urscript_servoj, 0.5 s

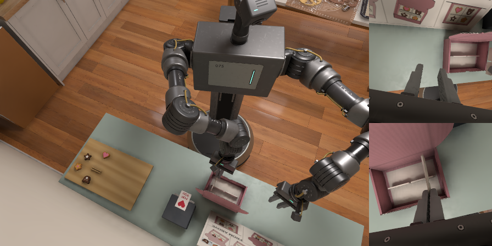R joints 109 -10 -118 102 -71 -6 40, 506 -9 107, 37 -13 -92, -34 -94 0, 2. L joints 106 38 -105 94 -62 14 -57, 601 221 184, 16 -33 -93, -46 -86 22, 28. Torso joints 755. Base. Camera 768 -51 1181, -42 -13 -90, -16 98 -7
servoj([1.8939, -0.1705, -2.0591, 1.7875, -1.2363, -0.1099, 0.7001]) # right
rq_move(250) # right
servoj([1.8418, 0.6675, -1.8357, 1.6357, -1.0856, 0.2530, -0.9929]) # left
rq_move(189) # left
set_torso([0.755])
set_base([0.000, 0.000, 0.0000])

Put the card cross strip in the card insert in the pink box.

servoj([1.7956, -0.2749, -2.0932, 1.5336, -1.2020, -0.1278, 0.5222]) # right
rq_move(255) # right
servoj([1.8420, 0.6686, -1.8352, 1.6391, -1.0854, 0.2517, -0.9912]) # left
set_base([0.000, 0.000, 0.0001])
